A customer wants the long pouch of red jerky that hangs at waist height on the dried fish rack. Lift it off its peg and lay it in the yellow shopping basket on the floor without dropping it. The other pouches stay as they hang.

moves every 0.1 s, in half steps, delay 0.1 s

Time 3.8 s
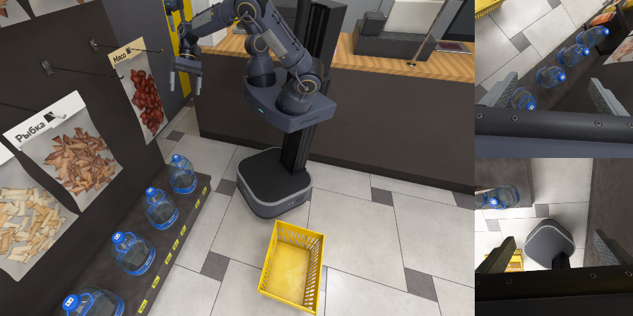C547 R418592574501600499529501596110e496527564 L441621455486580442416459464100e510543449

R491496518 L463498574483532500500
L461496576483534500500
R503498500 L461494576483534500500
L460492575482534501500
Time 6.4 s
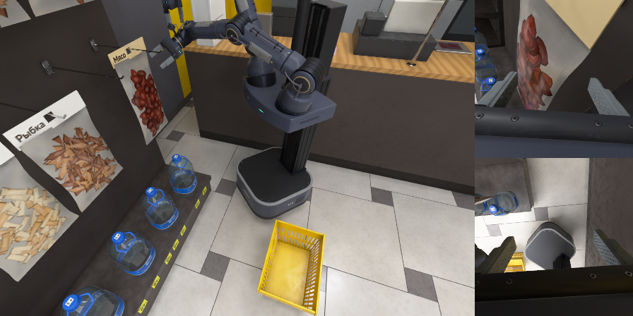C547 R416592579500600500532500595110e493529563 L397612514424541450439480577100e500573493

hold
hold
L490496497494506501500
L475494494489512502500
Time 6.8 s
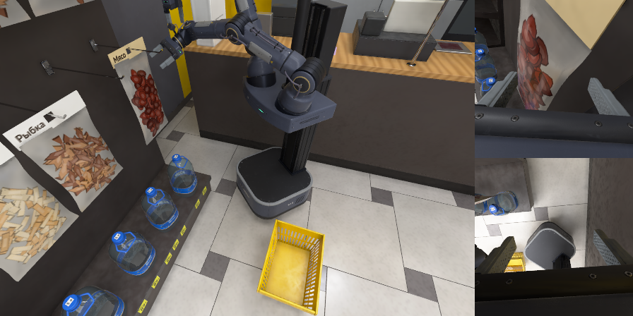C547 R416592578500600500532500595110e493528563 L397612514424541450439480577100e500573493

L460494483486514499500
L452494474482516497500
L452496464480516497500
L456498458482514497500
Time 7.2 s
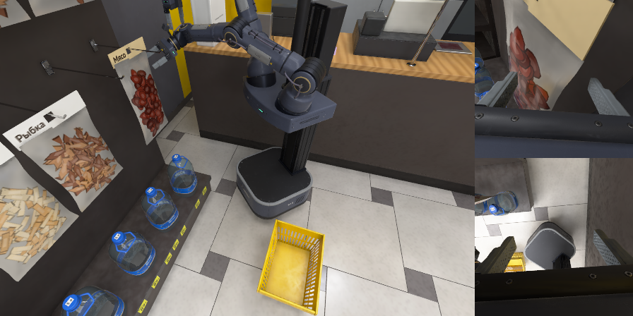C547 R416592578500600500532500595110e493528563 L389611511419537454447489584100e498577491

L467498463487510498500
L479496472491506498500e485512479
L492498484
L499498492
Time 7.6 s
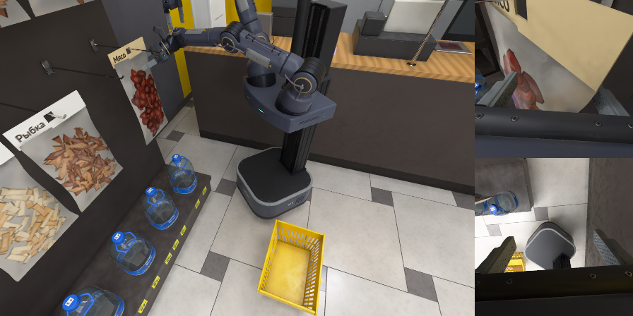C547 R416591578500600500532500595110e493528563 L381611504417534456453500588100e495579486

hold
L504498501500500500460
L506498499500500500460
L504498498500500500460
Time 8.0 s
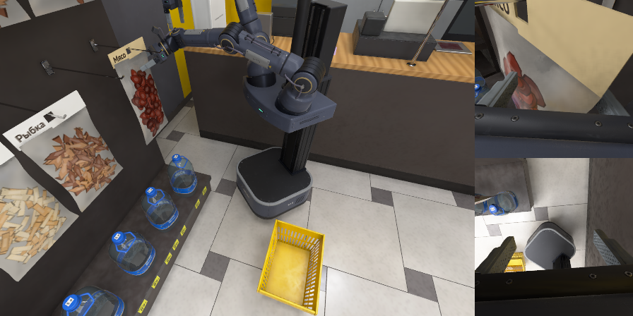C547 R416592579500600500532500595110e493528563 L380612503417534456453500588100e494579486

L504496498500500500460
L503498500500500500460
L503498500499500502460
L504498498500502500460
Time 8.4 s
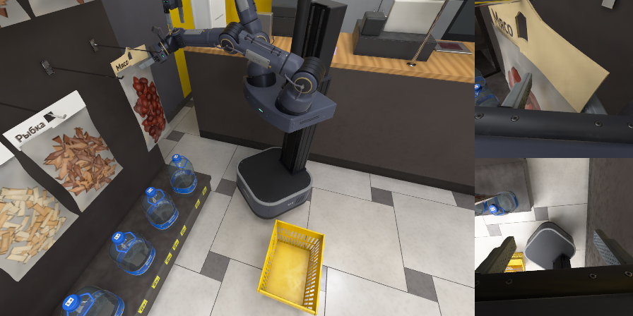C547 R416592578500600500532500595110e493528563 L380611503417534456453500588060e494579486

L504498498500502500460
L504496498502500501490
L503498500502500501491
L503498500500500500495
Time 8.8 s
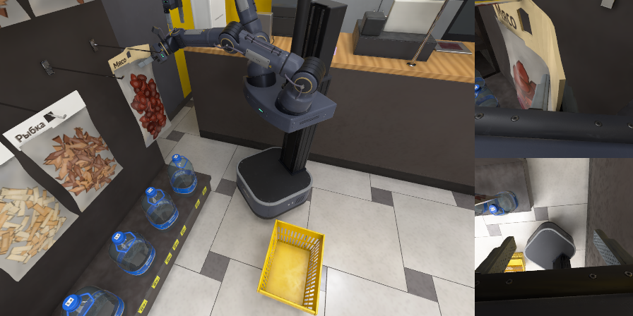C547 R416592578500600500532500595110e493528563 L380612503416534457454500589006e494579485

L504498498
hold
hold
hold
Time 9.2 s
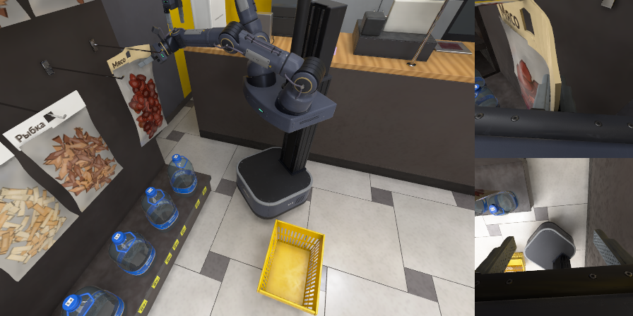C547 R416592579500600500532500595110e493528563 L380612503417534457454500589002e494579485

hold
L506496499
L519488494502498497500
L535478486506496492500
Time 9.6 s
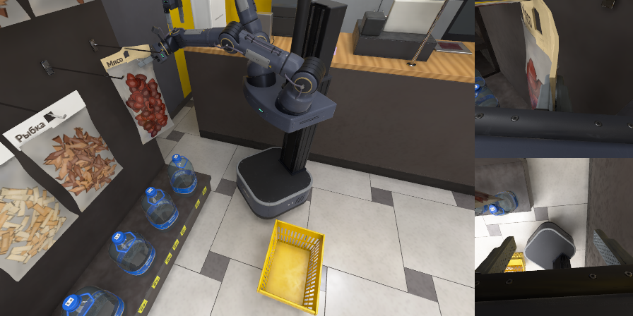C547 R416592579500600500532500595110e493528563 L380611503417534457454500589002e494578485

L551470481507494488500
L563466475509490484500
L572466473511490481500
L579470471511490481500
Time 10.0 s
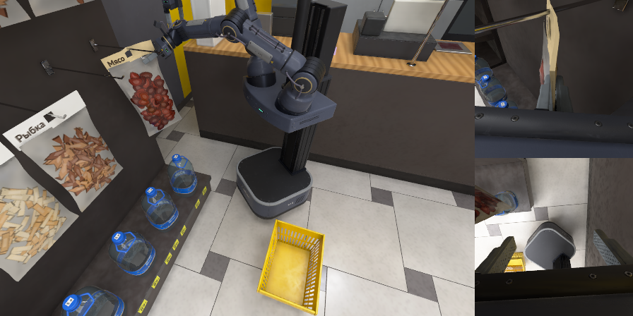C547 R416592578500600500532500595110e493528563 L390606499422543455450500587002e498565479

L583480469510488483500
L584492470508486486500
L586496471503486492500
L586496471501488498500
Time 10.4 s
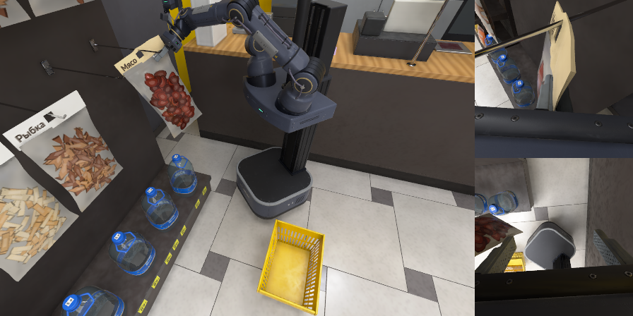C547 R416592578500600500532500595110e493528563 L407602493432556453443500582002e505550471

L586488471
L583480472e544454460
L582474473501498498500
L581476471501496498500
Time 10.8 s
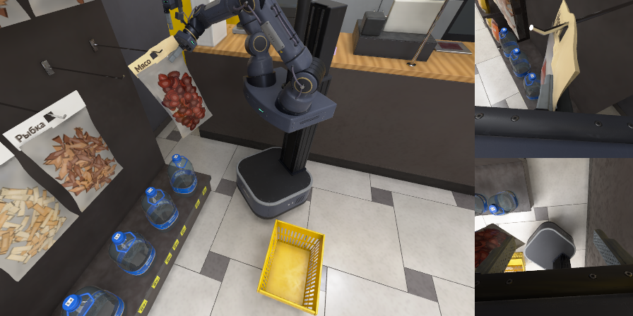C547 R416592579500600500532500595110e493528563 L425601487434557451440499580002e515539464

L574484470501492498500
L561496468501490498500
L544502470501490498500
L531502478500492500500
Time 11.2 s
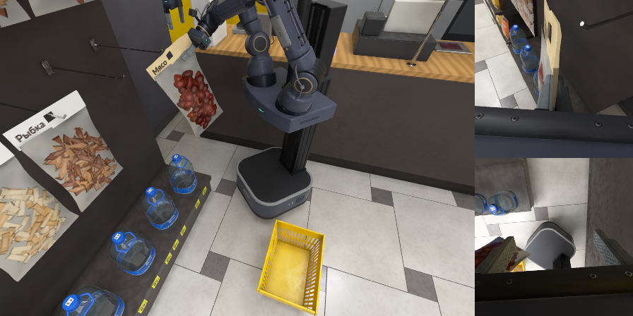C547 R416591579500600500532500595110e493528563 L440598481437558448436499577002e525532457

L518500489
L508498496
hold
hold
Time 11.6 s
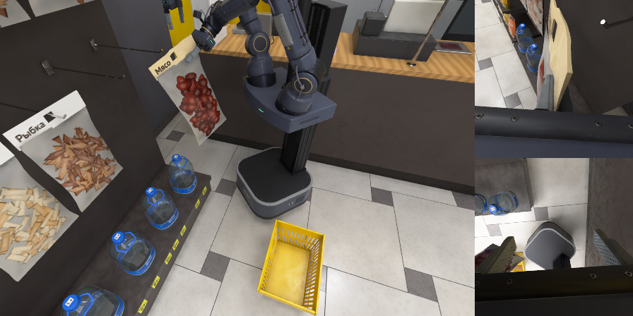C547 R416592578500600500532500595110e493528563 L444598478439558446434499575002e527530456

hold
L508502486501496498500
L514506468501492498500
L521510448498488499500
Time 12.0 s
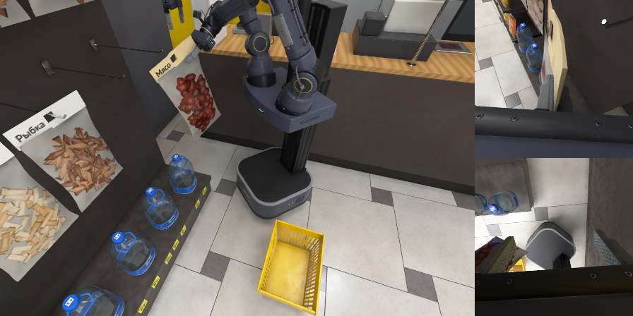C547 R416592579500600500532500595110e493528563 L445599477439558446433499574002e527530455

L525514432498484499500
L529522414500480500500
L528528401500478500500
L529530397497476500500
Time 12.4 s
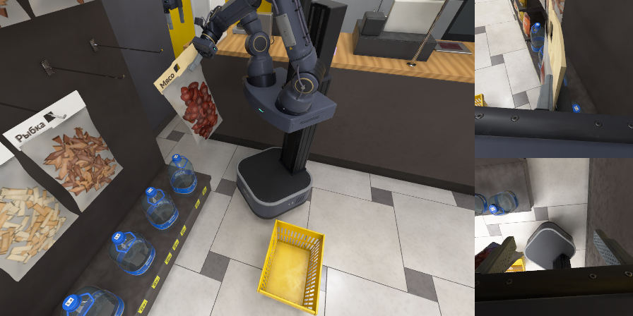C547 R416592578500600500532500595110e493528563 L449603463446559439425500566002e529529450

L528530401497478500500
L526532400498478499500
L529534397500478500500
L529536400499478502500
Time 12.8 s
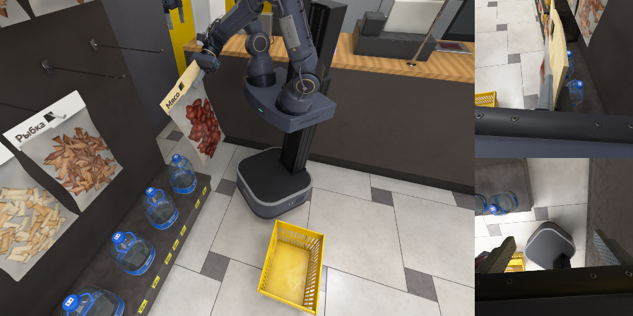C547 R416592578500600500532500595110e493528563 L454610440457558431415501553002e530529444

L531536401497478500500
L531538401498478499500
L533538405500478500500
L537538403499478502500
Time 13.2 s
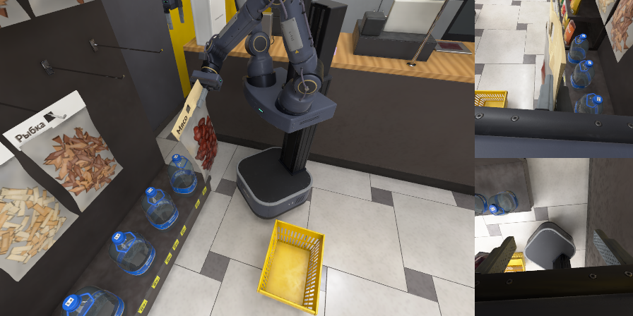C547 R416592578500600500532500595110e493528563 L460618419469557424408501539002e529531438

L540538405497478500500
L540540408498478499500
L543540412500478500500
L548542411499476502500
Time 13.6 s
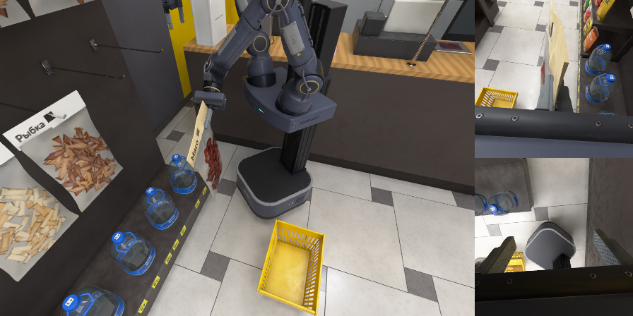C547 R416592578500600500532500595110e493528563 L468628398482557419403502523002e526534432

L551542414499476502500
L552542416499478502500
L556544417499476502500
L558544421500476500500e484530458
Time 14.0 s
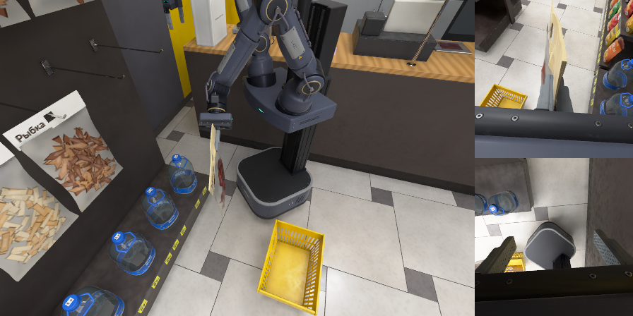C547 R416592578500600500532500595110e493528563 L478637379496556417400501505002e522538425

L561544424500476500500
L566546424499476502500
L567546430499476502500
L571546431500474500500
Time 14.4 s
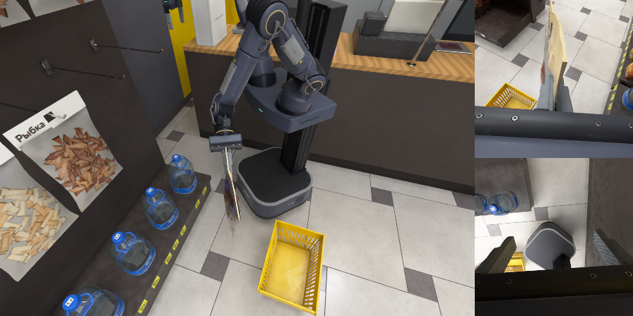C547 R416591578500600500532500595110e493528563 L491648362511556418401500487002e519545417

L574546433500474500500
L576546437499474502500
L578546438499474502500
L580544442499472502500
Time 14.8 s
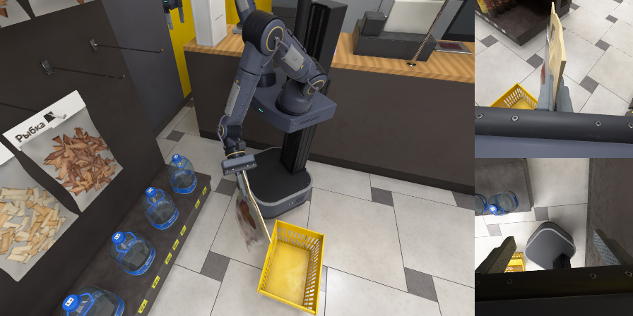C547 R416591578500600500532500595110e493528563 L507658347527555421405500468002e517553408

L584542443499470502500
L584540447499472502500
L590540449499470502500
L589536454499470502500
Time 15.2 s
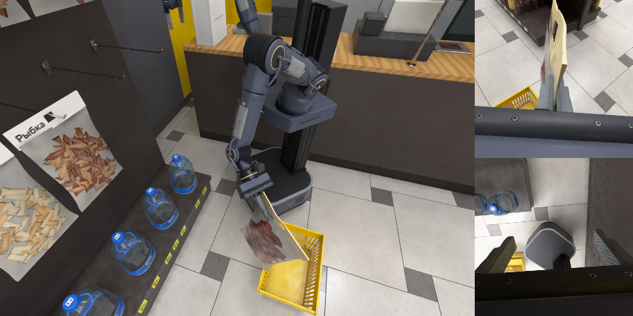C547 R416591578500600500532500595110e493528563 L524668334542555428414499448002e518563398

L593534454498468503500
L595528458498468503500
L601524460498466503500e543538452
L602518463498466503500
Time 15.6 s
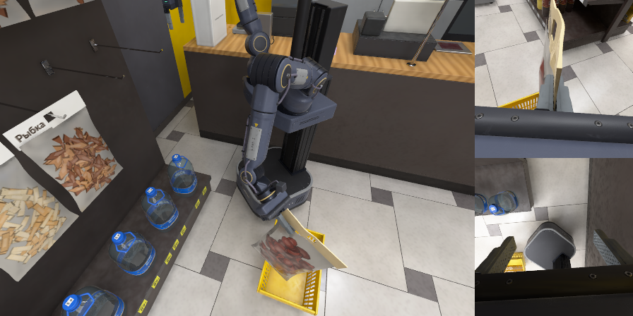C547 R416591578500600500532500595110e493528563 L544676324557555439429497430002e522572388

R502498501 L602512466498466503500
L592504473498468503500
L581500481498470503500
L569496487498474503500
